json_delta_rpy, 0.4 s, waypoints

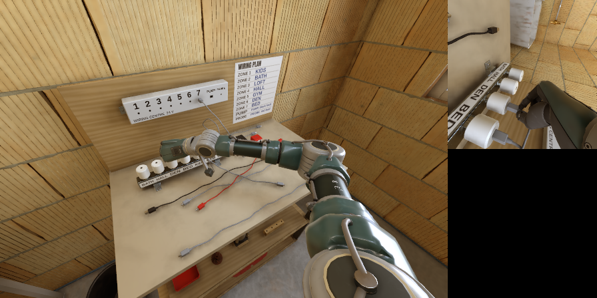R 668 -141 147, 86 -4 -50, 5 100 0, 0, tips 14 40 124, 16 56 126, 7 44 70, -10 40 62, -21 39 56. Base. Head -33 41. Camera 120 -48 601, 64 -41 -65, -54 -84 0

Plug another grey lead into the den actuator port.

{"arm": {"position": {"x": -1.3, "y": -2.8, "z": -10.4}, "rotation": {"roll": -0.7, "pitch": 1.4, "yaw": -0.3}, "thumb": {"thumb_x": 3.0, "thumb_y": 12.7, "thumb_z": -4.6}, "index": {"index_x": 3.4, "index_y": -17.3, "index_z": -6.4}, "middle": {"middle_x": 0.0, "middle_y": 0.0, "middle_z": -3.0}, "ring": {"ring_x": 0.0, "ring_y": 0.0, "ring_z": -2.7}, "little": {"little_x": 0.1, "little_y": 0.4, "little_z": -2.7}}, "base": {"forward": 0.3, "left": -0.2, "turn_left": 0.0}, "head": {"pan": 0.1, "tilt": 0.0}}
